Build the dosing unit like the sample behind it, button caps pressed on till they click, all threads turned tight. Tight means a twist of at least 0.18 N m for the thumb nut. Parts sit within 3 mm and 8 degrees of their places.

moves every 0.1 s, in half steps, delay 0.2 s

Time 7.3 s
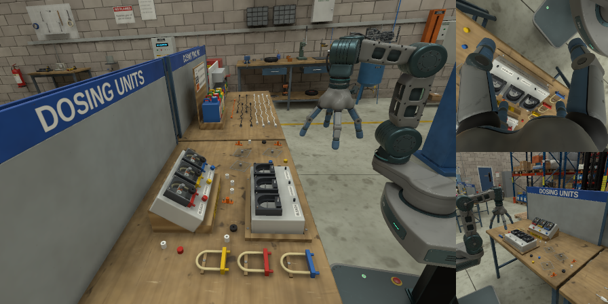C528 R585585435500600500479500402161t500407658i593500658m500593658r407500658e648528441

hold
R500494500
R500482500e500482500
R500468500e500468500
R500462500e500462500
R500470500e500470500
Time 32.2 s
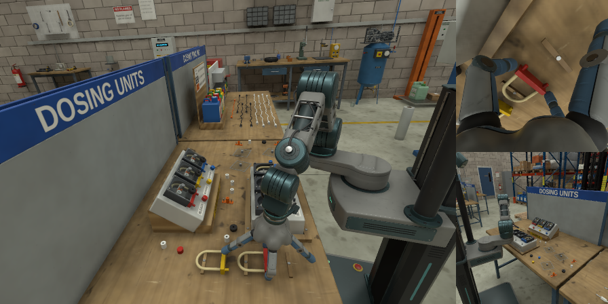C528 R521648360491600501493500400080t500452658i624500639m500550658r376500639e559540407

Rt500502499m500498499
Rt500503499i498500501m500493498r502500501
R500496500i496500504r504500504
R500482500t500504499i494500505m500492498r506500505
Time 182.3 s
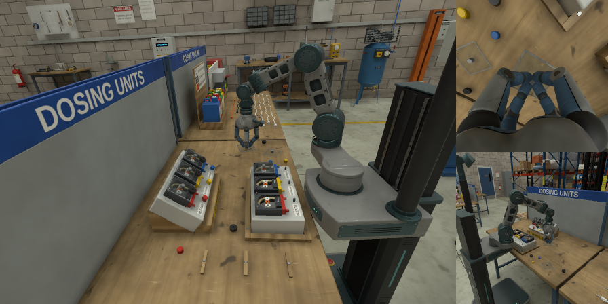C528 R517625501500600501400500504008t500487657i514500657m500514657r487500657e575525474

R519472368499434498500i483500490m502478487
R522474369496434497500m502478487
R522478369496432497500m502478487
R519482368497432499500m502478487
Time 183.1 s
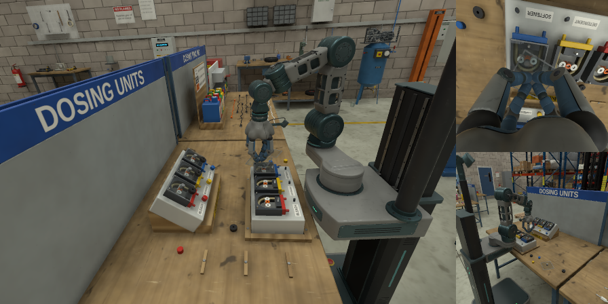C528 R526614447500600501439500421008t500487657i514500656m500514657r487500657e590521464

R507526444497472499500m502477486
R503528471497486499500t501514492m502477486
R502518490t501514492m502477486
R502508499t501514492m502477486
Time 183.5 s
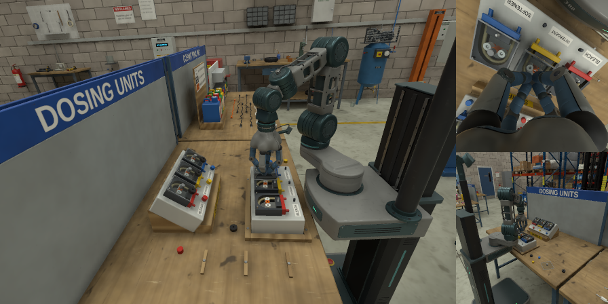C528 R528616428500600500467501406008t500487657i514500657m500514658r487500657e584521463

Rt501514492i483500491m502477486
Rt501514492m503477486
Rt501514492m503477486
R500500500t501514492m503477486
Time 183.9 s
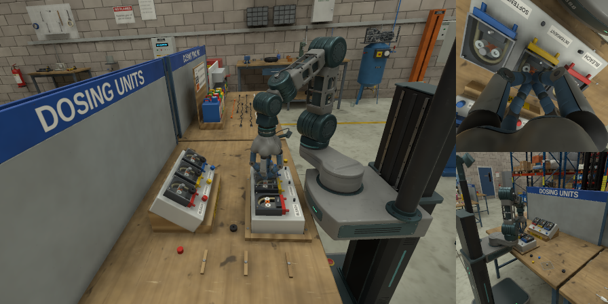C528 R529619427501600500469500405008t500487657i514500657m500514658r487500657e583521462

R500504500498498501500t501514492m503477486
R500508500t501514492m503477486
R500510500t501514492m503477486
R500510500t501514492m503477486
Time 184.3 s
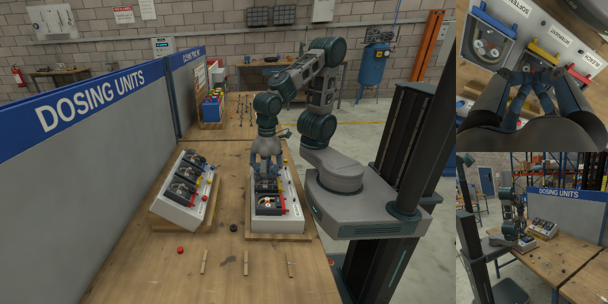C528 R529620427500600499470499405008t500487657i514500657m500514658r487500657e583521462

R500510500t501514492m503477486
R500512500t501514492m503477486
R500512500t501514492i484500491m503477486
R500512500t501514492m503477486
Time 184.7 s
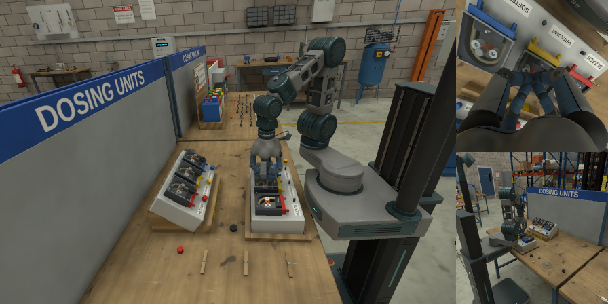C528 R529622427500600499470499405008t500487657i514500657m500514658r487500657e582521461

R500510500t501514492m503477486
Rt501514492m503477486
R500500500t501514492m503477486
Rt501514492m503477486
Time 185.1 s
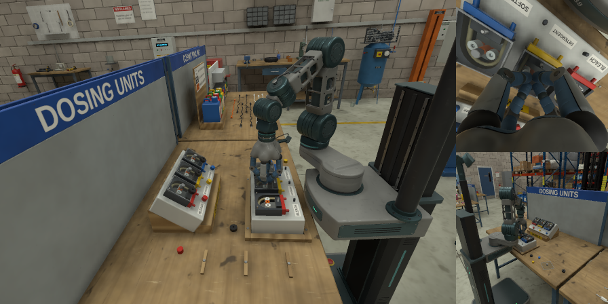C528 R529624427500600499470499405008t500487657i514500657m500514658r487500657e581521461

Rt501514492m503477486
Rt501514492m504477486
Rt501514492m504477486
Rt501514492m504477486
Rt501513493i485500492m503479488r519500489
Rt500506497i493500496m502490495r509500495
R500498500500502500500t500499500i501500500m500501500r499500500
Rt500497500i503500500m500503500r497500500
R500498500500502500500t500496500i504500500m500504500r496500500
Rt500494500i506500500m500506500r494500500
Ri504500500m500505499
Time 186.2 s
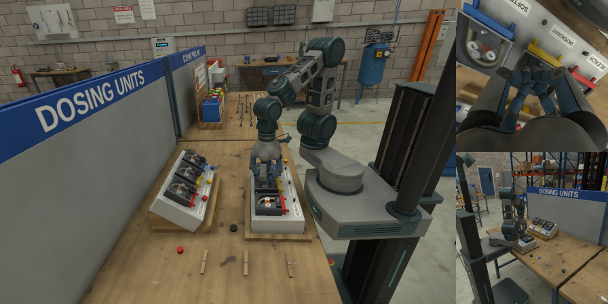C528 R529624427500600499469499405013t500485657i516500657m500517658r484500658e581521461

Rt500498500i501500500m500501499r498500499
R500488500t500489500i510500500m500510499r489500499
R500472500m500510500r490500500
R498462510500502500500i509500500
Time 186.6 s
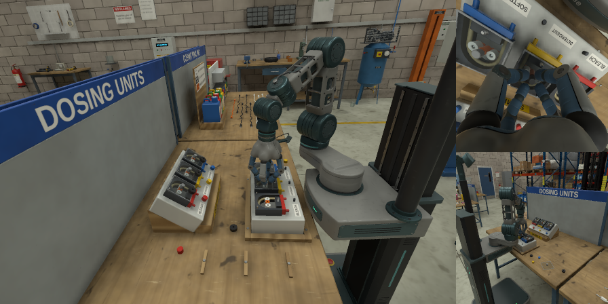C528 R529623427500600499468499405022t500480657i520500657m500521657r479500657e581521461

R494462523500504500500
R492472549500510500500m500501500
R491484577502518499500
R496498604502524499500
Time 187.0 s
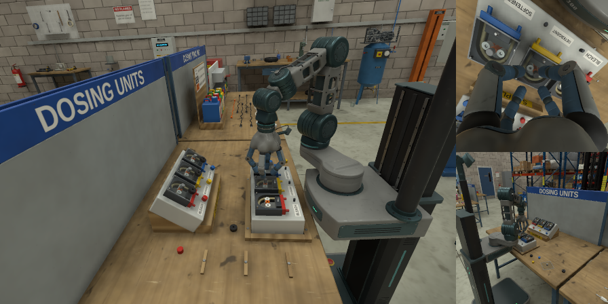C528 R528616431500600499467499406042t500470657i530500657m500531657r470500658e585521463

R501508622500530500500
R507518630500532500500
R512524631502534499500
R516528629503536501500
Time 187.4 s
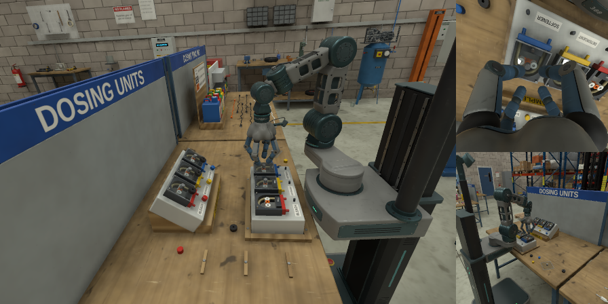C528 R527616453500600498449498414042t500470657i530500657m500531657r470500658e592521464

R520530628503536501500
R524532627503536501500
R526534627502536499500
R532536626502538499500
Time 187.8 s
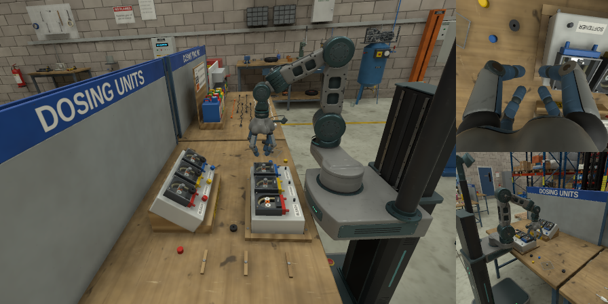C528 R531622481500600498429499430042t500470657i530500657m500531657r470500658e592521464

R536540624504538500500e480514549
R541542621504538500500e486520555
R546542618503538501500
R549540605503536501500
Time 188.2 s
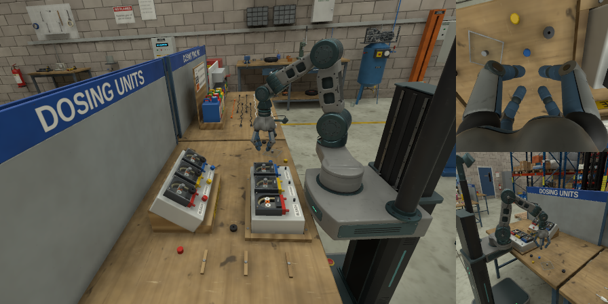C528 R538630507500600499413500451042t500470657i530500657m500531657r470500658e587523472

R549538589503532501500
R544532563502526499500
R534528539502518499500
R519518519502510499500
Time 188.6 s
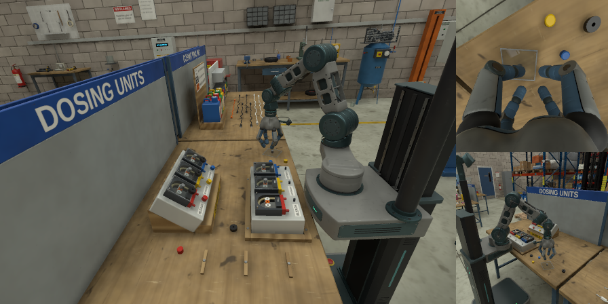C528 R549638528500600499403499474042t500470657i530500657m500531657r470500658e585528484

hold
hold
R499500498
hold
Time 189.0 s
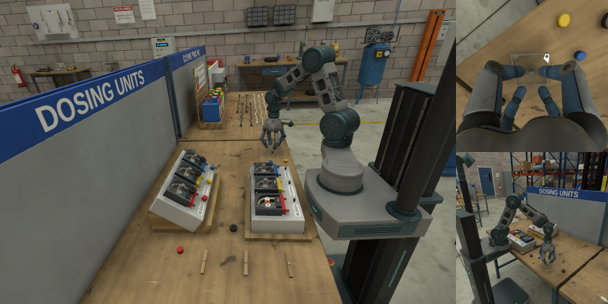C528 R553641532500600499402500481042t500470657i530500657m500531657r470500658e586530488

hold
R503512501501500502500t500505500i496500500m500495500r505500500
R503526501
R503534501i496500500r505500500
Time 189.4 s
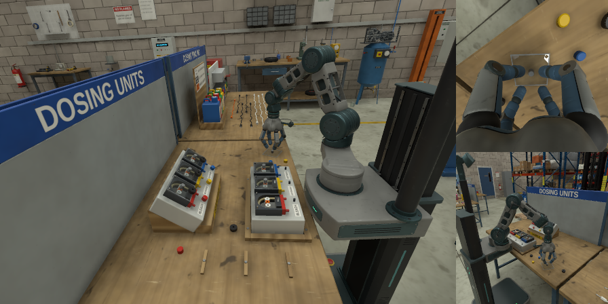C528 R552641532500600500402500481042t500470657i530500657m500530657r470500658e586529488

R500532500502500499500t500505500i496500500m500495500r505500500
R500522500t500505500i496500500m500495500r505500500
R500512500t500505500i496500500m500495500r505500500
Rt500505500i496500500m500495500r505500500
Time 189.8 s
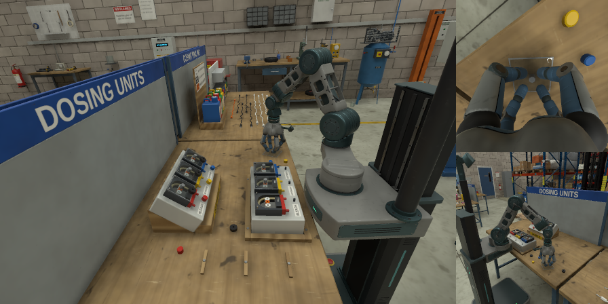C528 R553648532500600500402500481030t500476657i525500657m500525657r476500658e584531491

R500502500500502500500t500505500i496500500m500495500r505500500
Rt500505500i496500500m500495500r505500500
R499500498500498500500t500505500i496500500m500495500r505500500
R499498498500498500500t500505500i496500500m500495500r505500500
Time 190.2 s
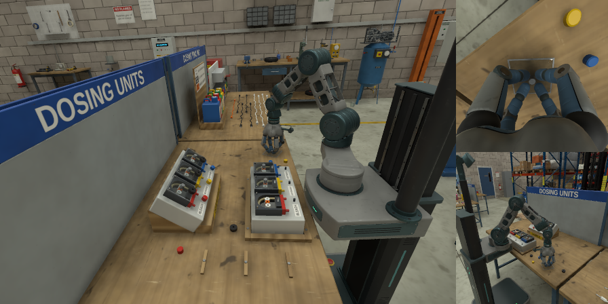C528 R553649532500600501402500481018t500482657i521500657m500519657r482500658e583532491

R500498500500502500500t500505500i496500500m500495500r506500500
R500500500500502500500t500500499i496500501m500500499r506500500
R500500500500498500500t500499499i496500500m500500499r501500499
Rt500505497i495500497m500492496r507500496
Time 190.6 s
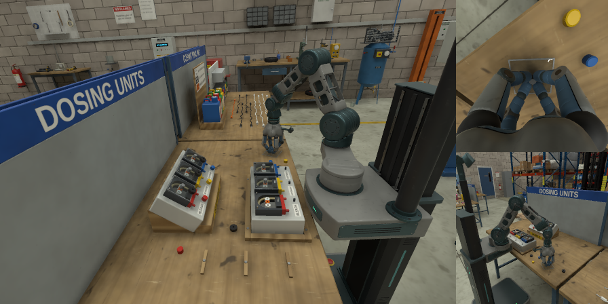C528 R553649532500600501402500482011t500486658i517500657m500516659r486500659e583532491

Rt500511496i488500493m500484493r514500492
Rt500512494i486500491m500482491r517500490
Rt500511495i486500492
R500498500r516500491
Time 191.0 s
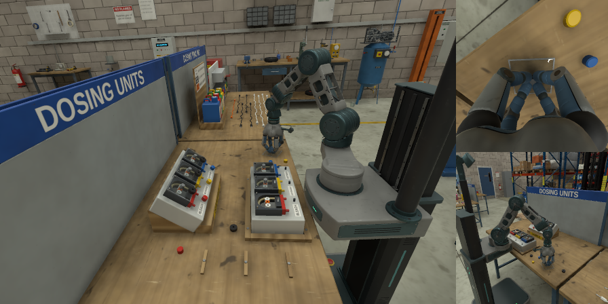C528 R553649532500600501402500480009t500487657i515500657m500515658r487500658e583532491

R500482500
R498462496
R489440488500504500500
R479426473500508500500
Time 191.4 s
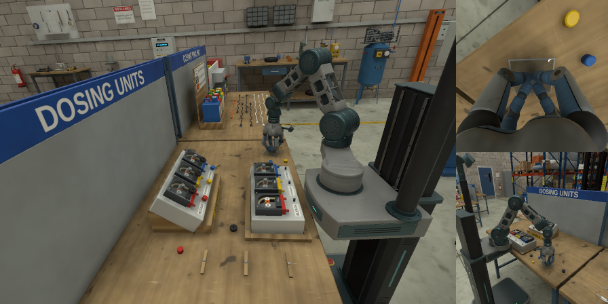C528 R553647532500600501402500480008t500487657i515500657m500515658r488500657e584531491

R464422444500514500500t500511494i485500492m500482490r516500491
R454428420498520501500t500513494i483500491m500480489r518500490
R450438400497526499500t500514492i482500489m500478487r520500488
R452450387499528498500t500515492i481500489m500477487r521500488e520484444
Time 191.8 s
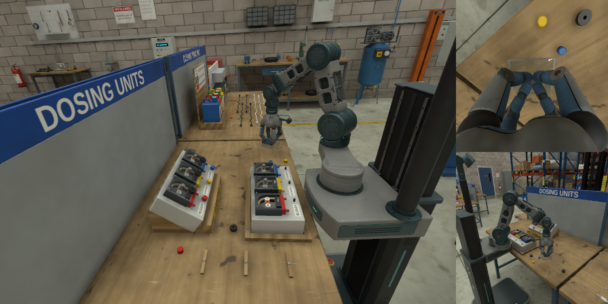C528 R547631523499600501401500488008t500488657i515500657m500515658r488500657e587526481

R456460381499530498500
R460466376498530501500
R459470375498530501500
R464474372497530499500
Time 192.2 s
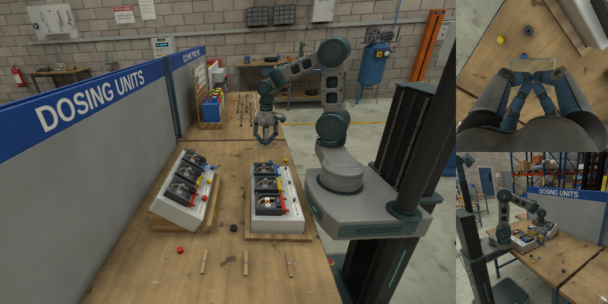C528 R538621500500600501400500509008t500488657i515500657m500515658r488500658e592522468

R469478372497532499500
R471482371497532499500
R474484369497530499500
R478486367497530499500
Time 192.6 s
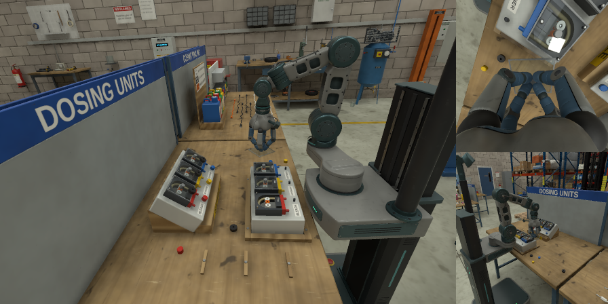C528 R530616473500600501405499531008t500488657i515500657m500515658r488500658e595521462

R480488368497532499500
R482490367497532499500
R487494364497532499500m501477486r520501488
R492496364497530499500
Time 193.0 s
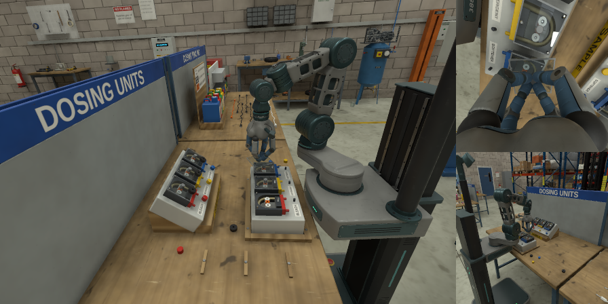C528 R526613446500600501414500552008t500488657i515500657m500515658r488500658e592522464

R497502366498530501500
R503508372498530501500
R508514387497526499500i482501490m501476486r520501488
R512520410497520499500
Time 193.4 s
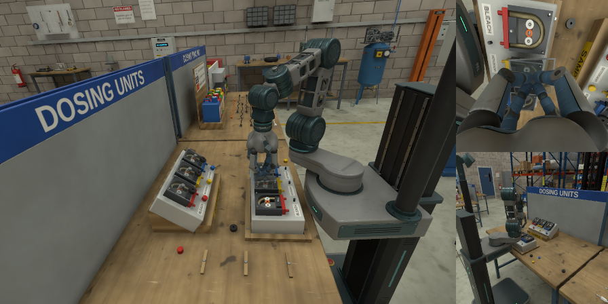C528 R525612418500600501428500570008t500488657i515500657m500515657r488500658e578522461

R511528444498512501500
R508530473
R504520491497502499500
R501506497
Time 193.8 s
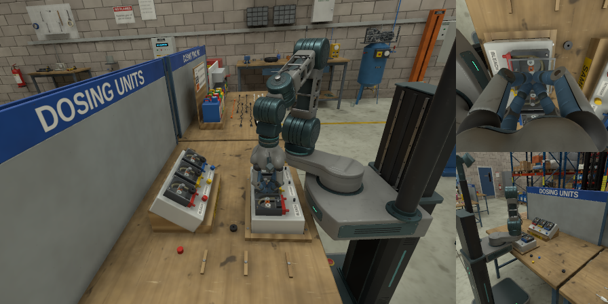C528 R527617402500600501437500578008t500488657i515500657m500514658r488500658e567521454

Rt500513493i485501492m501479488r517501490
Rt500511494i488501494m501482490r514501492
Ri488501494m501482490r514501492
R502502499502498499500i488501494m501482490r514501492
R502504499501498497500i488501494m502482490r514501493
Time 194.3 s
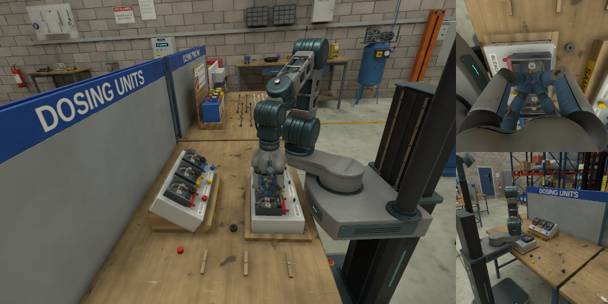C528 R527619401501600499438501578008t500488657i515500657m500515658r488500658e566521452

R502508499i488501494m502481490r514501493
R500510500i488501494m502481490r514501493
R500512500i488501494m502481490r514501492
R500512500i488501494m502481489r514501492
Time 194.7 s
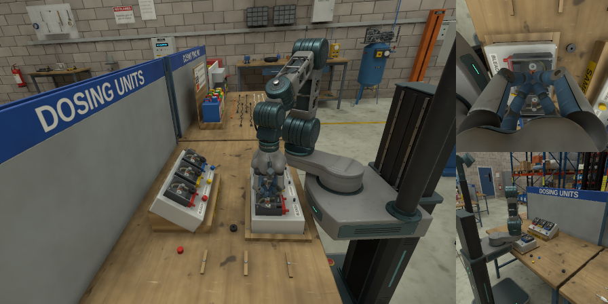C528 R527620401502600500437501578008t500488657i515500657m500515658r488500658e565521452

R501510502i488501494m502481489r514501492
R501510502i488501494m502481489r514501492
R500512500i488502494m502481489r514502492
R500510500i489502495m502481490r514502493
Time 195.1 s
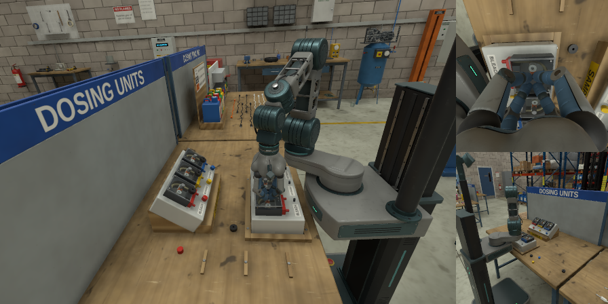C528 R527622401502600500437501578008t500488657i515500657m500515658r488500658e565521450

R500506500i489502495m502481490r514502493
Ri488502494m502481489r513502492
Rt501512494i487502494m502480489r515502492
Rt501514492i485502492m502478487r517502490
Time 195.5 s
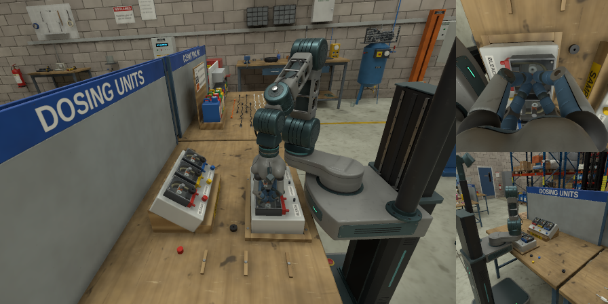C528 R527624401502600500437501578008t500488657i516500657m500515658r488500658e564521450

Rt500510494i489501494m502484491r513501493
R500500500t500503499i497500499m500495498r504500499
R500498500500502500500t500499500i502500500m500501500r499500500
Rt500497500i504500500m500504500r496500500
Rt500494499i505500499m500505499r494500499
Rt500492500i506500500m500506499r491500499
Rt500494500i502500500m500504499r494500499
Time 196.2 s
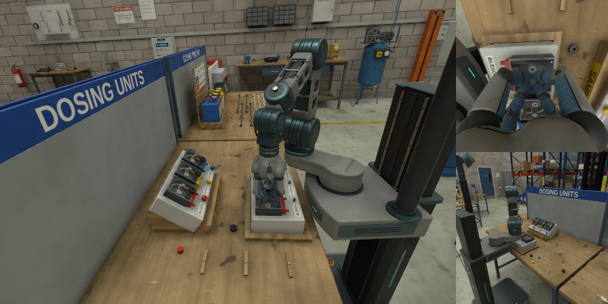C528 R527624401502600500438501578012t500486658i518500658m500517658r486500658e564521450

R500496500t500498500m500501500r497500500
R500488500
R500478500
R500466500
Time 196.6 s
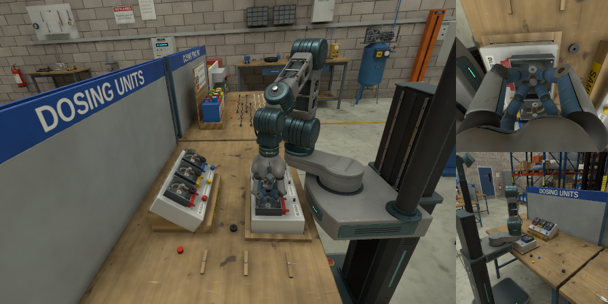C528 R527623401502600500438501578024t500479657i522500657m500522657r479500657e564521450

R500460500
R500466500
R500476500
R500488500
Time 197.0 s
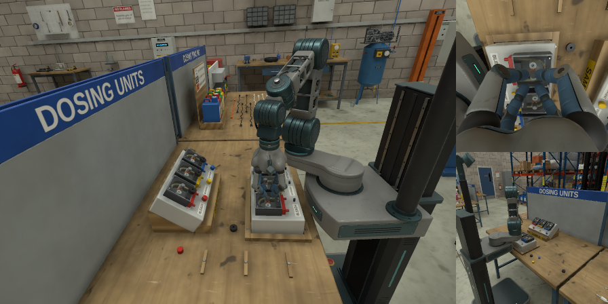C528 R527617401502600500438501578023t500479657i521500657m500521657r479500658e566521453

hold
hold
hold
hold
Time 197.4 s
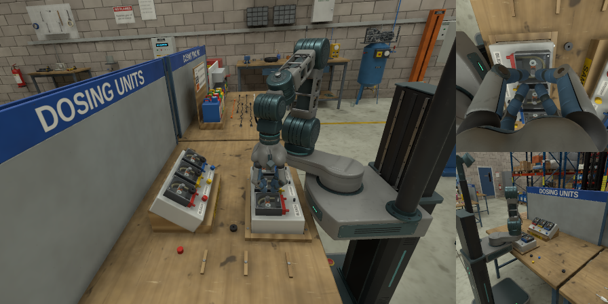C528 R527614401502600500438501578023t500479657i521500657m500521657r479500658e567521454

B498500499
B489500494
B474500486
B461500483
B457500484
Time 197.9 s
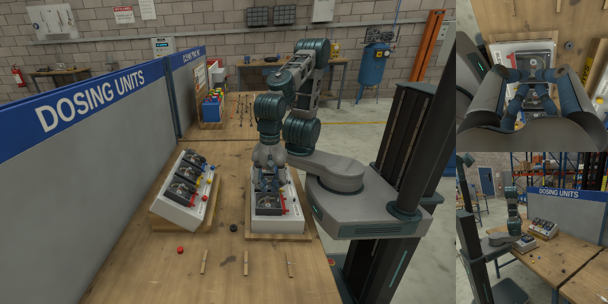C528 R528614402502600500439502579023t500479657i521500657m500521657r479500658e570521454

B462500485
B475499491
B490499500
hold
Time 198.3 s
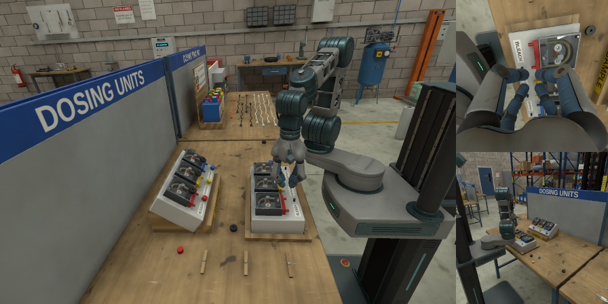C528 R545614408502600500445501583023t500479657i521500657m500521657r479500658e589521457

hold
hold
hold
R500500500
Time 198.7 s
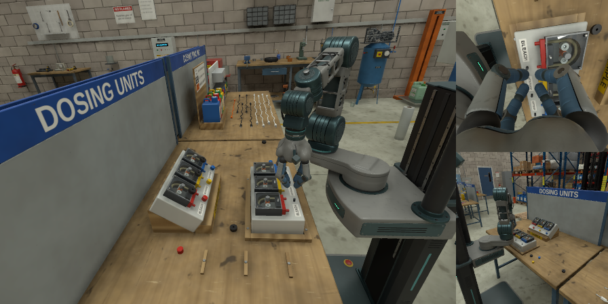C528 R547614407502600500444501583023t500479657i521500657m500521657r479500658e592521456

hold
hold
hold
R499490512500506500500t500497500i503500500m500503500r497500500 B500500500
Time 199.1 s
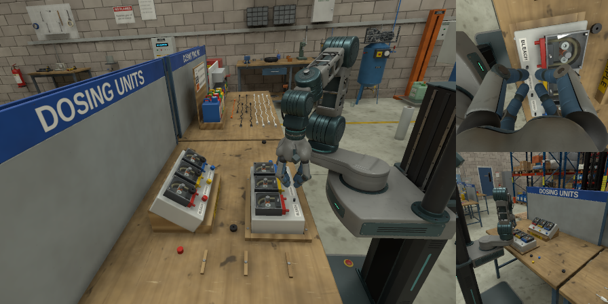C528 R548614407502600500445501583023t500479657i521500657m500521657r479500658e592521457

R500480530500512500500t500487500i513500500m500513500r488500500
R500482556500522500500i512500500
R501490579500534500500
R499500602502544499500m500504500
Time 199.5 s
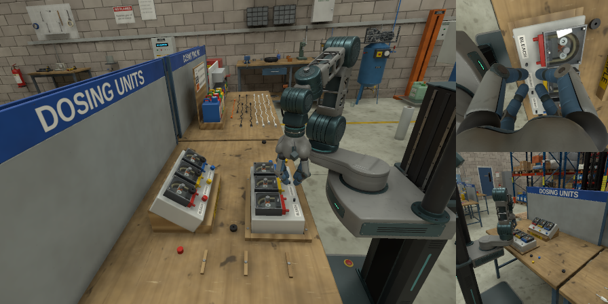C528 R547612410502600499448501586030t500475657i524500657m500524657r476500658e594521459

R499508618503550501500
R500514624503552501500
R501518626503552501500
R498522625503554501500
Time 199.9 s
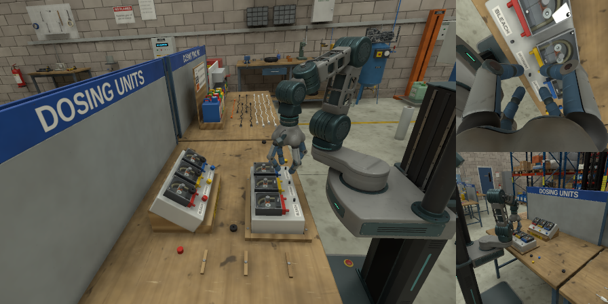C528 R547611431501600499476501597048t500466657i533500657m500533657r467500658e606522464

R498528625503554501500
R499532623503552501500
R499534623503552501500
R498538621503552501500
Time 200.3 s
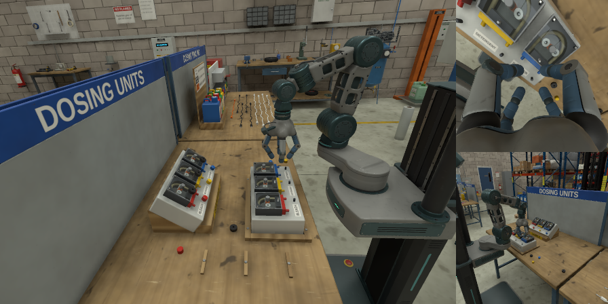C528 R547616457501600499515501599048t500466657i533500657m500533657r467500658e612522462

R497542619503550501500e453500527
R496548617503548501500
R498554612503546501500
R496560590504538503500
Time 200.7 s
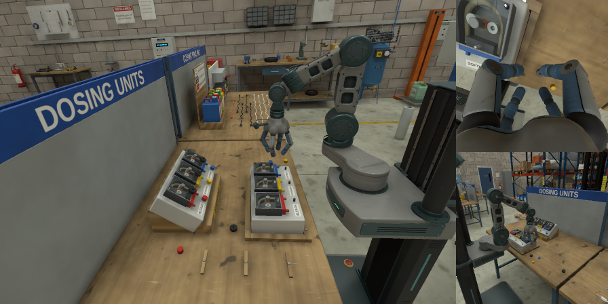C528 R547624483501600499551500586048t500466657i533500657m500533657r467500658e605521464

R497562567504528503500
R498554539501518502500
R498542517501508502500
R497524504
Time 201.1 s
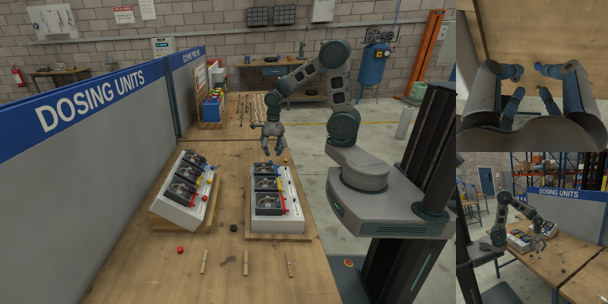C528 R547636502501600499573500568048t500466657i533500657m500533657r467500658e593524474

hold
hold
hold
hold
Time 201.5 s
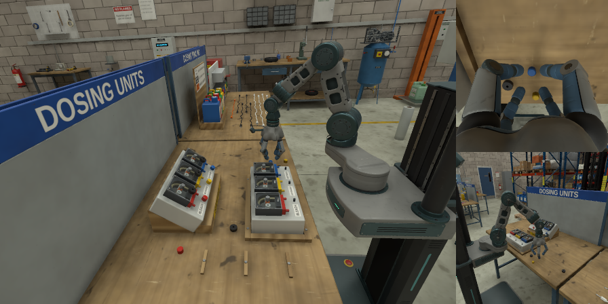C528 R547642505500600500575500566048t500466657i533500657m500533657r467500658e590526477

R497514499t500504500i495500500m500495500r505500500
R495528498
R496534500r505500500
R498532501t500504500i495500500m500495500r505500500
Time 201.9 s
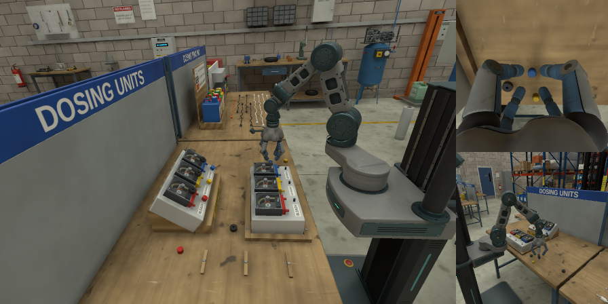C528 R547644505500600500575500566045t500468657i531500657m500531657r469500658e589526477

R500522500t500504500i495500500m500495500r505500500
R499512498r505500500
R499504498502502499500t500504500i495500500m500495500r505500500
Rt500504500i495500500m500495500r505500500
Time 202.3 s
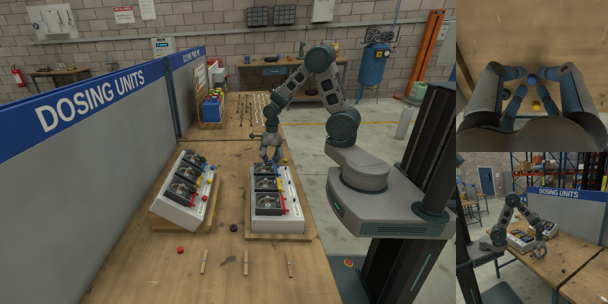C528 R546650505500600500575500566034t500473657i526500657m500526657r475500658e585528480

R500500500t500504500i495500500m500495500r505500500
R500500500500498500500t500504500i495500500m500495500r505500500
Rt500504500i495500500m500495500r505500500
Rt500504500i495500500m500495500r505500500
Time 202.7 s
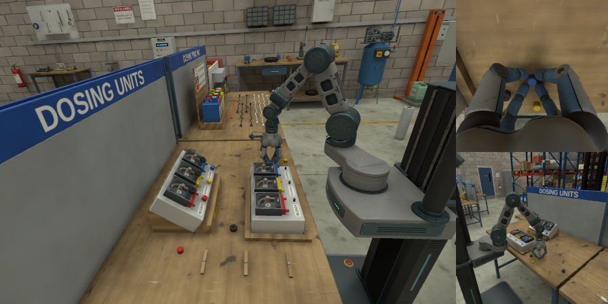C528 R546650505501600500576499565024t500477657i520500657m500520657r480500658e584528480

Rt500504501i500500499m500499500r501500500
Rt500504500i500500499
R500498500t500502499i494500497m500494497r507500497
R500486500t500506496i485500494m500486493r515500493
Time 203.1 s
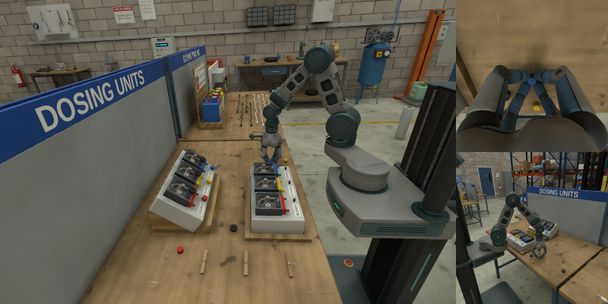C528 R546650505500600500575499566018t500482658i519500658m500518658r482500659e584528480

R503474496t500510494i479500490m500479489r521500489
R506466481500498500500t500511494i479500489m500479489r522500488
R507462462500496500500
R510456438500492500500
